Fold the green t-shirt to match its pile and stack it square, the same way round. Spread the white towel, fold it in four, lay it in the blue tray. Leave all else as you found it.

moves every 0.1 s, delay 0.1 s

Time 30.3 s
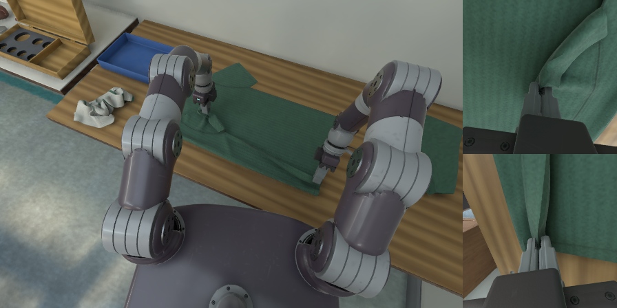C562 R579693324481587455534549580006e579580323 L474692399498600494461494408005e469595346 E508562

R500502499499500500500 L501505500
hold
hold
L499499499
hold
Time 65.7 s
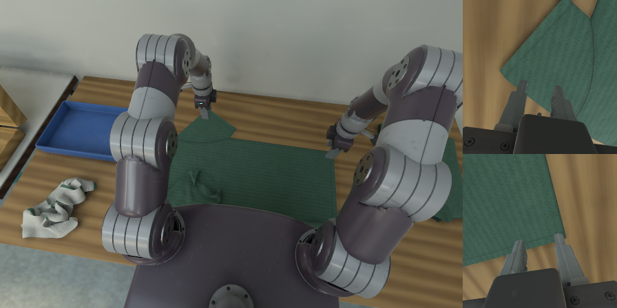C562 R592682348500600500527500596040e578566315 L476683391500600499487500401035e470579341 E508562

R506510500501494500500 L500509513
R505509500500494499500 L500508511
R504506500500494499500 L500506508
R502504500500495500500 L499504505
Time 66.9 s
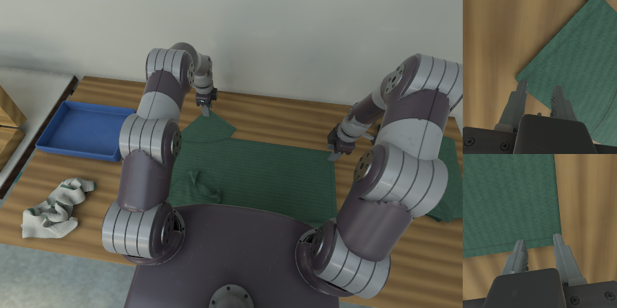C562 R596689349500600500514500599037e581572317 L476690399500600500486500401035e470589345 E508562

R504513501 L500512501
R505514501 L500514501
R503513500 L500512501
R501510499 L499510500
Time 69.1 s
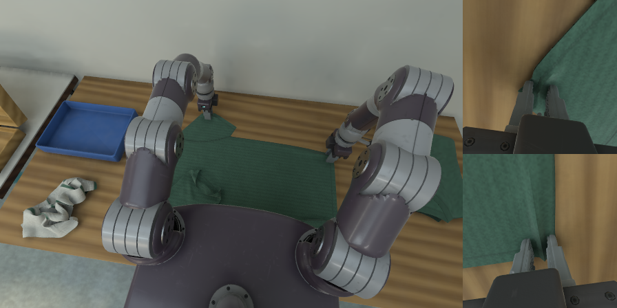C562 R598698351500600500514500599021e583580321 L476698400500600500486500401020e470598347 E508562

hold
hold
hold
R500502499501500500495 L500502499500500500495
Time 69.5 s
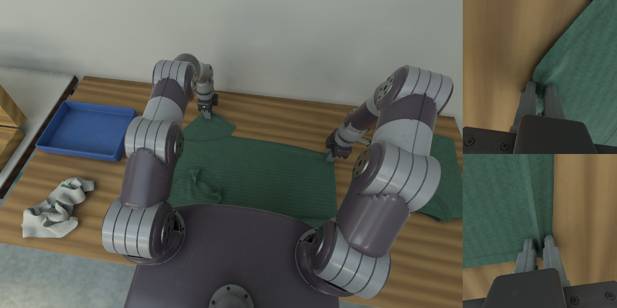C562 R598698351501600500514500599014e583580321 L476698400500600500486500401014e470597347 E508562

hold
hold
hold
L499502498500500500495
hold
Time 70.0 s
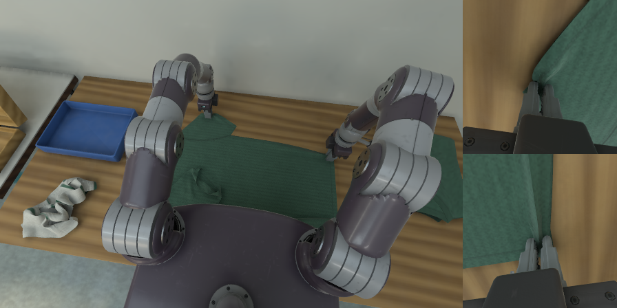C562 R598698351501600500514500599009e583580321 L476698400500600500486500401004e470597347 E508562

hold
hold
L500502499
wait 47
R499498499 L500497498
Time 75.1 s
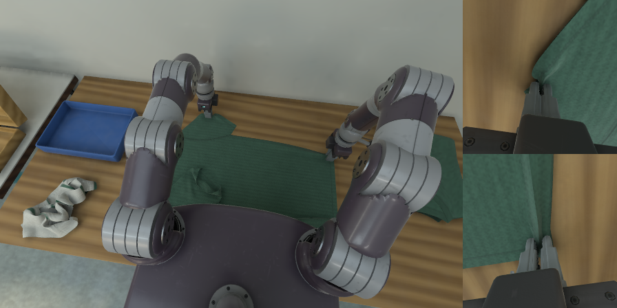C562 R598698351501600500514500599009e583580321 L476698400500600500486500401004e470597347 E508562

R499493498 L499490497
R500490497502500500495 L499480495502500500500
R500488496503500500500 L498472492503500499500
R499487496504500499500 L497467489504500499500
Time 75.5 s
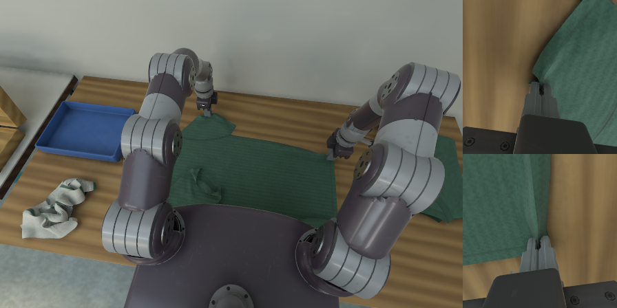C562 R598695349500600503514497599005e583576318 L476691398501600503486503401004e469588344 E508562

R499488495505500499500 L496465486504500500500
R498488494505500500500 L496465484504500500500
R498488494504500500500 L497467481504500499500
R499488493504500499500 L496468477504500499500
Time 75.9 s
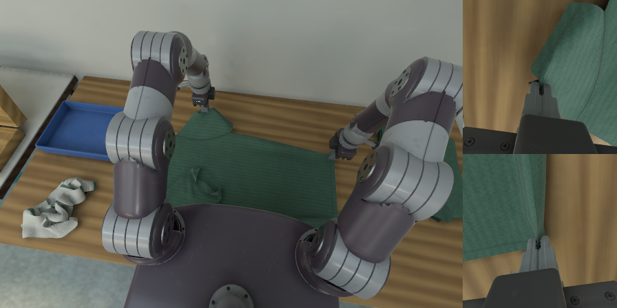C562 R597690348501600509514491599005e583572315 L475678393501600509486509401004e468575339 E508562

R499490490504500499500 L495471473504500500500
R499490489504500499500 L494473470503500500500
R499491488505500499500 L494475468503500499500
R498492488505500499500 L493479465504500499500
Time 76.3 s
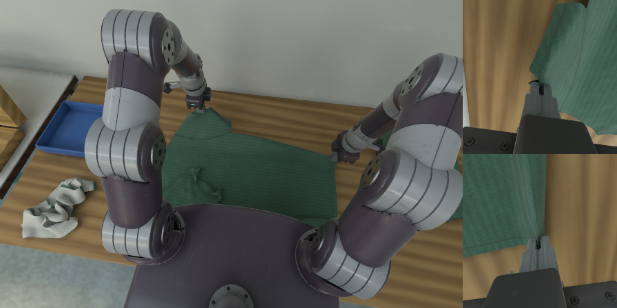C562 R597685343503599516514484598004e582565309 L473665379502599516486517402004e466556324 E508562

R497493487504500500500 L493482463504500499500
R498495486504500500500 L492485460504500500500
R498496485504500500500 L492489458503500500500
R498497485504500499500 L493493460503500499500
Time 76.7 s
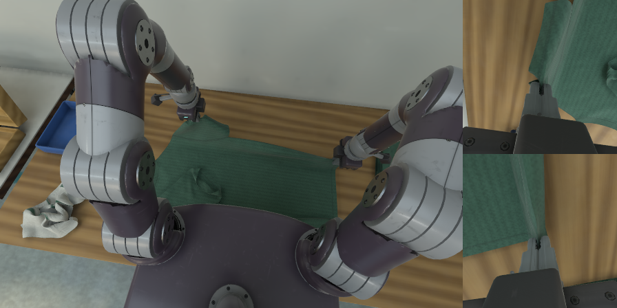C562 R596683338503597523514477596004e579565299 L470659363503597523486523404004e464546310 E508562

R497498486504500499500 L493495463504500499500
R497499488503500499500 L493498467503500500500
R498500490502500500500 L494500472502500500500
R499501492502500500500 L496502476
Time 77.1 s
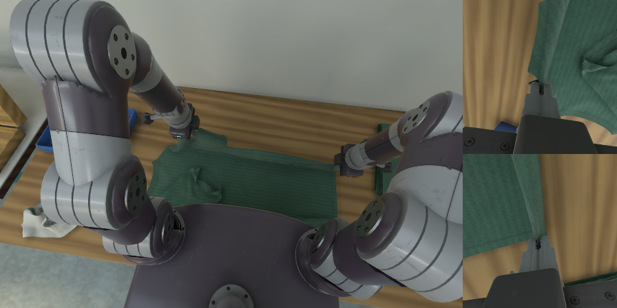C562 R595683334504596527514472595004e575566291 L468658349504596528486528405004e463542300 E508562

R499501493502500500500 L496502479501500500500
R499500494502500500500 L497502484502500500500
R499500495502500499500 L498501489
L498500494
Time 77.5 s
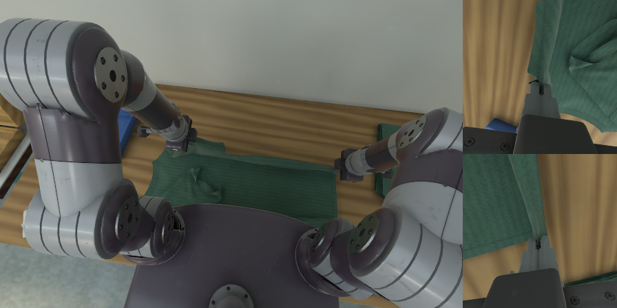C562 R595683331504595530514470594004e574568287 L467659342504595530487530406004e462542294 E508562

hold
hold
L500500500
hold
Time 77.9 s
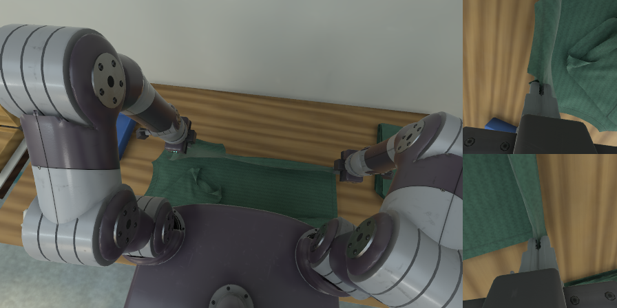C562 R595683331505595530513469594004e573568285 L466659341504595530486530406004e462543292 E508562

L500499500501500500500
R500499500
R500499502 L500499502 B498500500
R499499504 L500500504 B496499500
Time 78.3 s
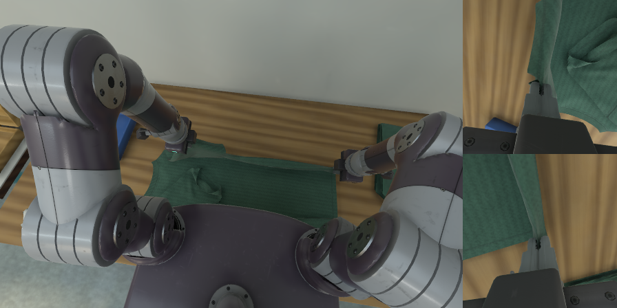C562 R595683331505595530513469594004e573568286 L467659342504595530486531406004e462543292 E508562

R499499504 L500499504 B495499500
R500499505 L500499505 B493499500
R500499507 L499499507 B491499500
R500498509 L499499508 B490499500
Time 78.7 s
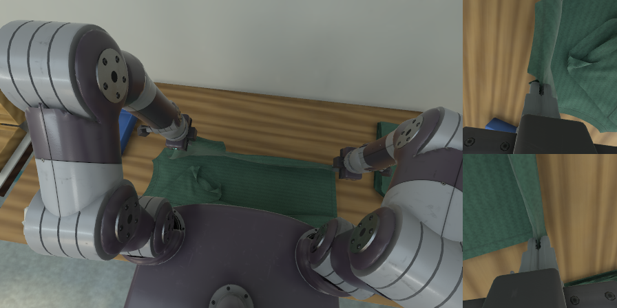C562 R595684333505595530513470594004e573568288 L467659344504595530486530406004e462543294 E508562

R500499510 L500499509 B490499500
R500499512501500500500 L500500511 B489498500
R500499513 L500500512 B487498500
R500499513 L500499512e500502511 B486498500
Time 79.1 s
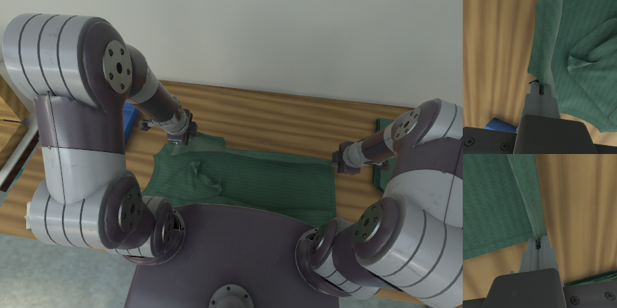C562 R595684339505595530513469594004e574569292 L467659349504595530486530406004e462543298 E508562

R499498513e501500505 L500498512e500501512 B486498500
R499498514 L500498514 B485498500
R500499515 L500500515 B484498500
R500499515 L500499515 B484498500
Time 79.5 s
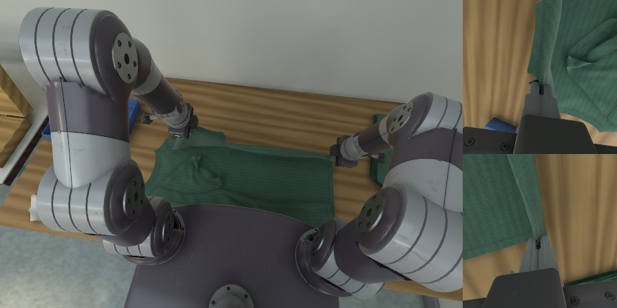C562 R595684345505595530513469594004e575570296 L467660355504595530486530406004e462545303 E508562

R500499515 L500499515 B484498500
R500499516 L500499516501499499500 B483498500
R499499516 L500499515 B484498500
R499499515 L499499514 B484498500
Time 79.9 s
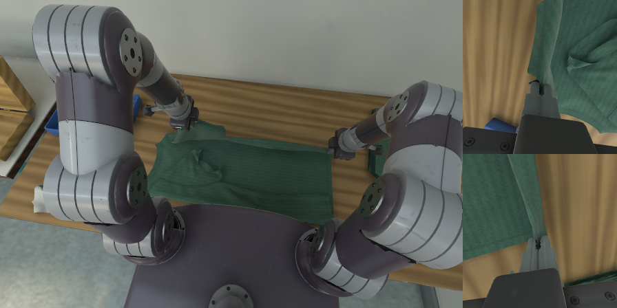C562 R595684353505595530513469594004e576571303 L467660363504595531487531406004e462547308 E508562

R500499515 L499499514 B484498500
R500499514 L500499514 B485498500
R500498513 L500499513 B486498500
R500498514 L500499512 B486498500
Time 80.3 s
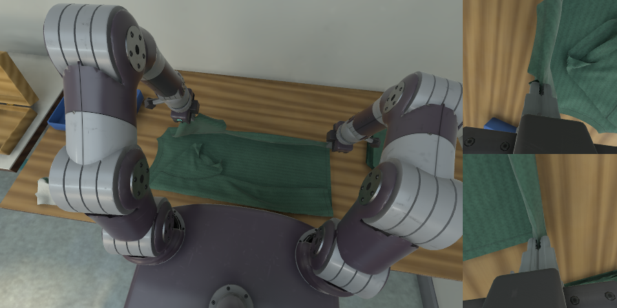C562 R595684359505595530513469594004e577571308 L466660369504595531487531406004e462548311 E508562

R499499512 L500499511 B487498500
R499499510 L500499510 B489498500
R500499510 L499499510 B490499500
R500499508 L499499508 B491499500
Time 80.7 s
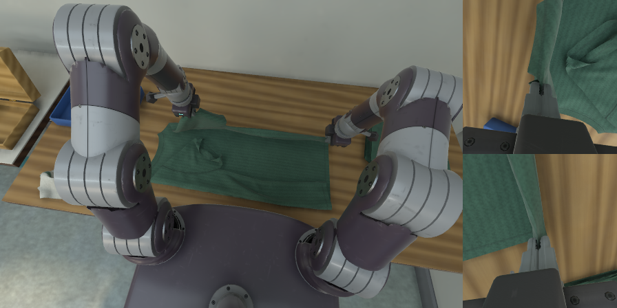C562 R595684365505595530513469594004e577572312 L466660375504595531487531406004e462550315 E508562

R499499507 L499499506 B493499500
R500498505 L500499505 B494499500
R500499504 L500500504 B495499500
L500499502 B497499500
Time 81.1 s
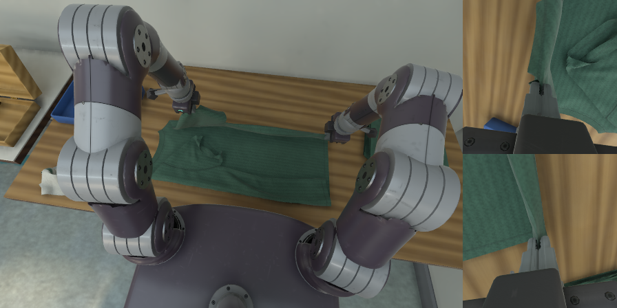C562 R595684367505595530513469594004e577572313 L466660377504595531487531406004e462551316 E508562

hold
R499499500
hold
hold
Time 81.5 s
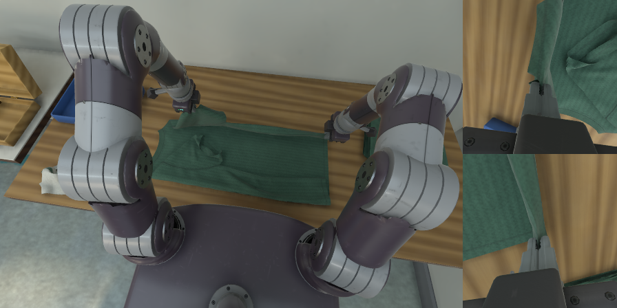C562 R595684367505595530513469594004e577573313 L466660378504595531487531406004e462551316 E508562

hold
hold
hold
hold
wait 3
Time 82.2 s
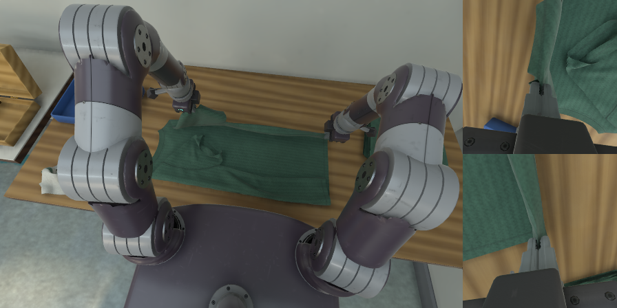C562 R595684367505595530513469594004e577573313 L466660378504595531487531406004e462551316 E508562

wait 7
Re500501502 Le500503498
hold
hold
hold
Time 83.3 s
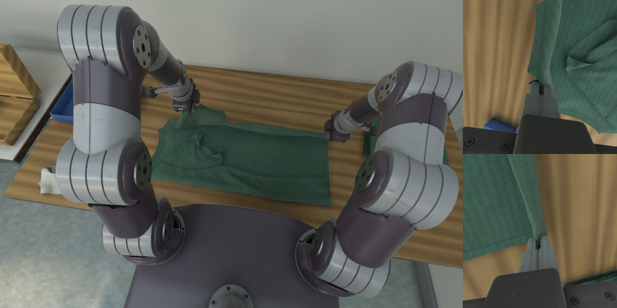C562 R595683367505595530513469594004e577572314 L466659378504595531487531406004e462551315 E508562

hold
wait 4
R500500498502500499500 L499502494502500500500
R500501497503500497500 L498505488504500500500
R499501495504500496500 L496509481505500501500
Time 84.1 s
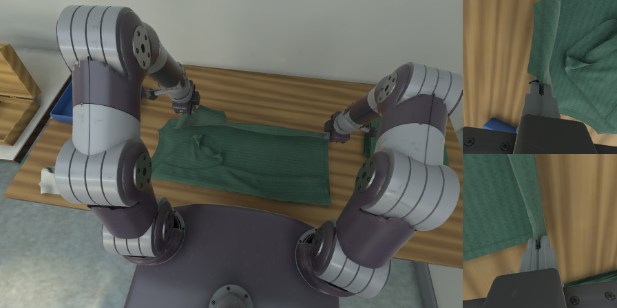C562 R595684367506594532513467594004e576572313 L466660375504594533487534407004e462551314 E508562

R499503493503501496500 L495514474505500501500
R499504492503501497500 L495516472505500501500
R499505492503500497500 L495516475504500501500
R499503494503500497500 L496513481503500500500
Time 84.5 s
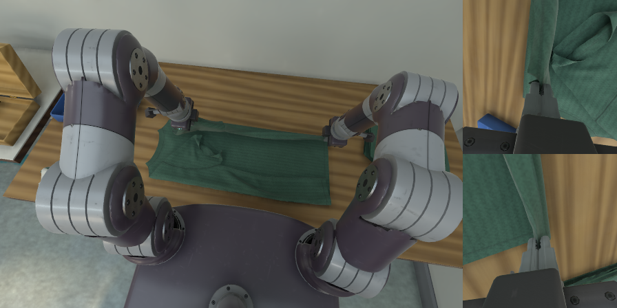C562 R594686365511593536512463592004e574573310 L465666366503592540487540409004e462554307 E508562

R499502497503500498500 L497510487502500500500
R500501498 L497508491502500500500
R500501498502500499500 L496508492502499501500
R500501497502500499500e495508488 L495507492502499502500e500498508
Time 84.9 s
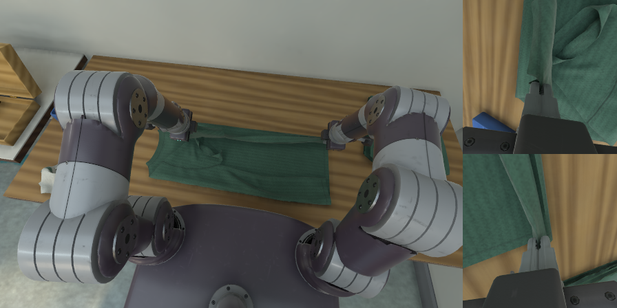C562 R594687364513591539511459591004e573577306 L464670362503590543487543411004e461561298 E508562

R499502496503500499500e494510485 L499510491503501500500e500495517
R499503495504501498500 L501516487504501498500e499502517
R500505493505501496500e496507492 L499521484505500499500e499510515
R500505492505500496500 L497521484507500500500e499514515
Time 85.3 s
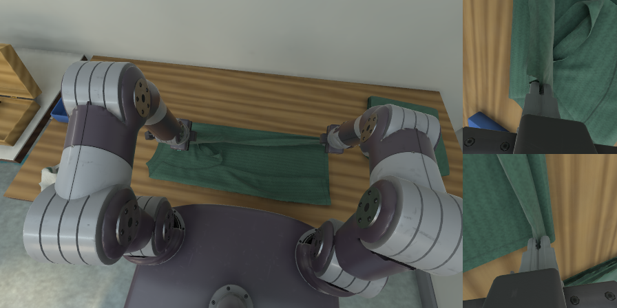C562 R594689362516589543511455589004e570581300 L463677357503588547487547413004e461561303 E508562

R497505495507499498500e497506495 L496519485507500500500e499516515
R497506495506500499500 L497518487505500500500
R498505495506500499500 L498517489505500500500
R499505494505500498500 L498516490505500500500
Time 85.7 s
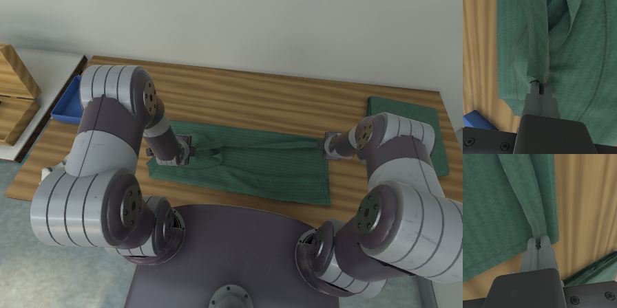C562 R594692360519584550509447585004e569584298 L462686352503584555487555417004e460568309 E508562

R499503495505500498500 L498512492505500500500
R499502496505500498500 L499509493505500500500
R500501498505500498500 L499505496504500500500
Re498505495 Le499505502
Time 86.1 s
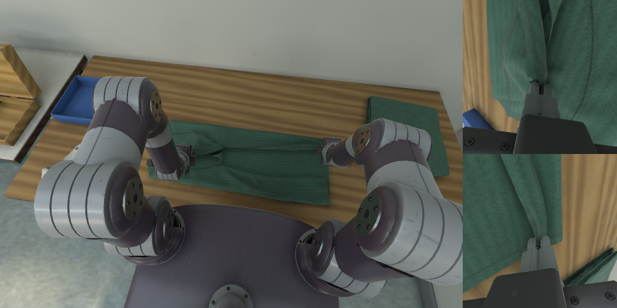C562 R594693358522580556507441581004e569586297 L462691349503579561487561422004e460575311 E508562

R500500499 L500500499
hold
hold
hold
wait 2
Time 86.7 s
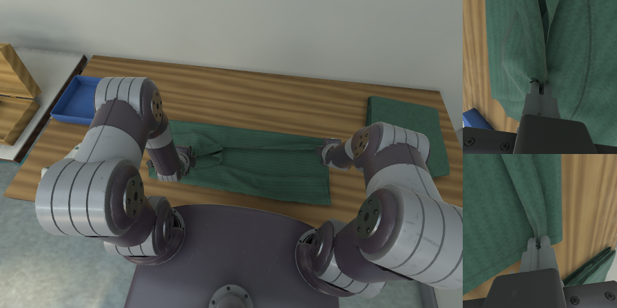C562 R594693358522579558507440580004e569587295 L462691349503579561487561422004e460576311 E508562

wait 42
R500499499500500500511 L500499499500500500510
R500498498500500499526 L499498498500500501522
Re501496504 L499498497
R499498497499500500500 L499498496500499501500
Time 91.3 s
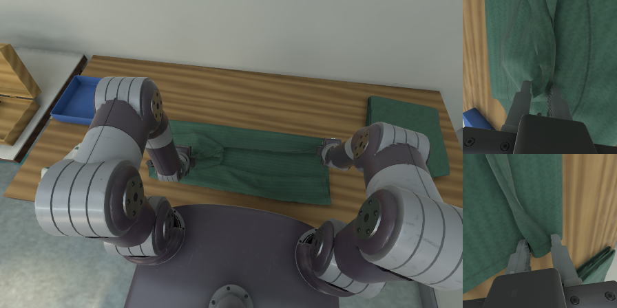C562 R594693358523579558506440580030e569587295 L461690348502579561486561422026e460576311 E508562

R498499494496500501500 L499498494498499501500
R498499490494500502500 L499498490495500501504
R497498486493501502500 L499497487493500500500e499490493
R496498483493501503503 L498498484493500500500
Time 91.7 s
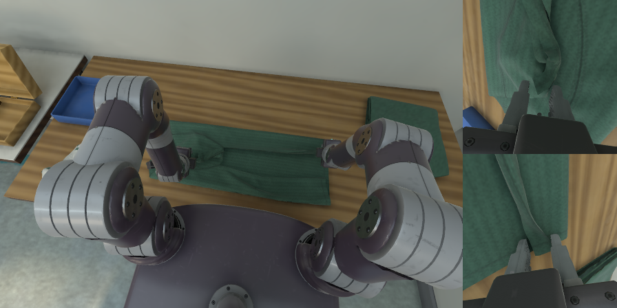C562 R593694354521583551508447584030e569584296 L461691345501583556486556418030e461574310 E508562

R496498481492500503500 L498497485493500500500
R497499481492500503500 L498497486493500500504
R496498484492500503500 L498497489493500501500
R496497487492500503500 L499496492493500501500
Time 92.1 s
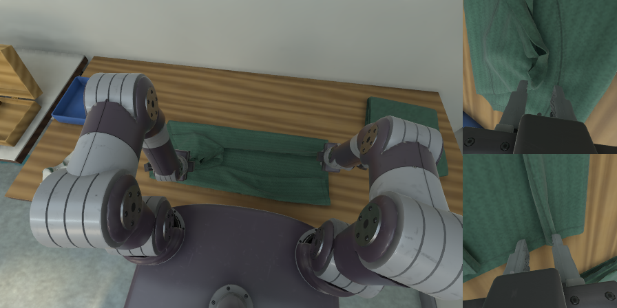C562 R591694347518589542510456589033e569581294 L460690339501588548486548413034e460571308 E508562

R497495491492500503500 L500494495492500500500
R498493493492500503504 L500492497490500500504
R498489494492500503500 L499490499490500500500
R498485495491500504500 L500487500490500500500
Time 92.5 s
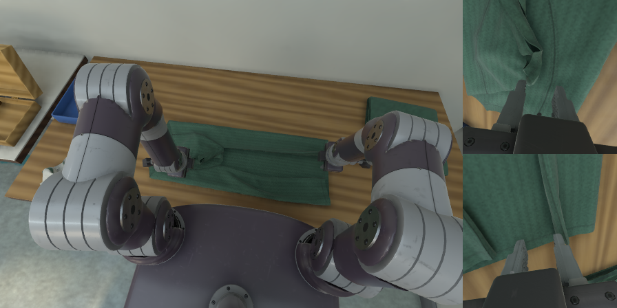C562 R590691344513594531512467594037e569578294 L460687338500593536486536408038e460566307 E508562

R498482495491500504500 L500485500490500500500
R497481495492500504504 L500484500490500500504
R497480496492500503500 L500484500490500500500
R498481496491500503500 L500485501490500500500
